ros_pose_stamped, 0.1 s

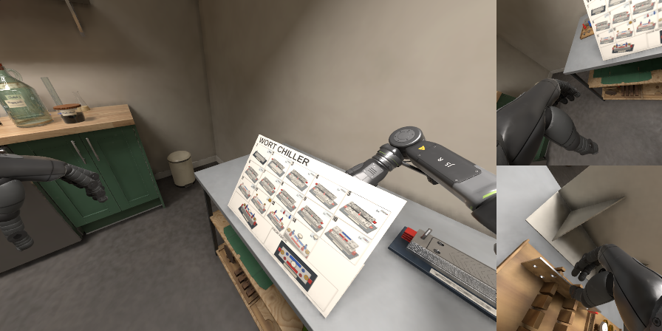R 616 -317 104, 28 19 -94, -56 83 0, 15, tips 15 32 124, 24 62 125, 6 61 125, -10 40 66, -21 39 60. L 399 312 260, 0 0 -100, -94 35 -1, 88, tips 15 5 124, 21 -98 125, 4 -99 126, -12 -99 122, -28 -99 105. Base. Head 1 18. Camera 207 1 479, 85 1 -52, 1 -100 0
right_pose: {position: {x: 0.6161, y: -0.3170, z: 0.1039}, orientation: {x: -0.289, y: 0.942, z: 0.053, w: 0.165}}
right_gripper: {position: 0.0145}
right_thumb: {thumb_x: 0.0150, thumb_y: 0.0321, thumb_z: 0.1241}
right_index: {index_x: 0.0241, index_y: 0.0617, index_z: 0.1249}
right_middle: {middle_x: 0.0063, middle_y: 0.0615, middle_z: 0.1251}
right_ring: {ring_x: -0.0100, ring_y: 0.0405, ring_z: 0.0663}
right_little: {little_x: -0.0214, little_y: 0.0395, little_z: 0.0596}
left_pose: {position: {x: 0.3993, y: 0.3123, z: 0.2604}, orientation: {x: -0.572, y: 0.820, z: -0.002, w: 0.001}}
left_gripper: {position: 0.0885}
left_thumb: {thumb_x: 0.0151, thumb_y: 0.0050, thumb_z: 0.1244}
left_index: {index_x: 0.0210, index_y: -0.0982, index_z: 0.1252}
left_middle: {middle_x: 0.0040, middle_y: -0.0988, middle_z: 0.1255}
left_ring: {ring_x: -0.0124, ring_y: -0.0992, ring_z: 0.1218}
left_little: {little_x: -0.0275, little_y: -0.0986, little_z: 0.1052}
base: {forward: 0.0000, left: 0.0000, turn_left: 0.000}
head: {pan: 0.011, tilt: 0.320}

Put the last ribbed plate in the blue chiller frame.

right_pose: {position: {x: 0.6160, y: -0.3176, z: 0.0972}, orientation: {x: -0.289, y: 0.941, z: 0.051, w: 0.166}}
right_gripper: {position: 0.0147}
right_thumb: {thumb_x: 0.0150, thumb_y: 0.0320, thumb_z: 0.1242}
right_index: {index_x: 0.0242, index_y: 0.0620, index_z: 0.1254}
right_ring: {ring_x: -0.0101, ring_y: 0.0398, ring_z: 0.0655}
right_little: {little_x: -0.0212, little_y: 0.0395, little_z: 0.0597}
left_pose: {position: {x: 0.3992, y: 0.3122, z: 0.2604}, orientation: {x: -0.572, y: 0.820, z: -0.003, w: 0.002}}
left_gripper: {position: 0.0888}
left_thumb: {thumb_x: 0.0151, thumb_y: 0.0049, thumb_z: 0.1244}
left_index: {index_x: 0.0210, index_y: -0.0983, index_z: 0.1251}
left_middle: {middle_x: 0.0041, middle_y: -0.0984, middle_z: 0.1253}
left_ring: {ring_x: -0.0124, ring_y: -0.0991, ring_z: 0.1218}
